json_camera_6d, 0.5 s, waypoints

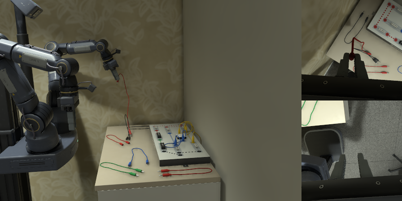R -299 97 1103, 4 98 20, 8 19 -98, 25. L -214 -142 1830, 37 85 38, 53 15 -83, 11. Base. Camera 1371, -3 -98 -20
{"right": {"position": [-0.299, 0.097, 1.103], "rotation": [0.996, -0.051, 0.075, 0.084, 0.194, -0.977], "gripper": 0.025}, "left": {"position": [-0.214, -0.142, 1.830], "rotation": [0.763, -0.509, 0.399, 0.533, 0.145, -0.834], "gripper": 0.011}, "base": [0.000, 0.000, 0.000]}

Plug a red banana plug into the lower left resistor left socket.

{"right": {"position": [-0.299, 0.097, 1.103], "rotation": [0.996, -0.051, 0.075, 0.084, 0.194, -0.977], "gripper": 0.025}, "left": {"position": [-0.223, -0.185, 1.839], "rotation": [0.714, -0.649, 0.261, 0.464, 0.160, -0.871], "gripper": 0.000}, "base": [0.000, 0.000, 0.000]}
